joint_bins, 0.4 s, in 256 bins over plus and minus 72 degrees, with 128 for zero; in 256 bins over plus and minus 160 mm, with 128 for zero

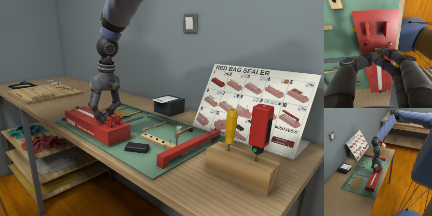R joints 83 29 -115 112 -59 -11 -15, 578 -54 93, -8 12 -99, -99 -8 7, 0, tips 0 -13 175, 15 15 178, -15 0 173. Torso joints 900. Camera 260 -917 406, 54 79 -30, 82 -57 0

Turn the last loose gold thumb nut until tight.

125 131 131 130 128 122 157 0 128 128 128 128 128 128 128 128 128 127
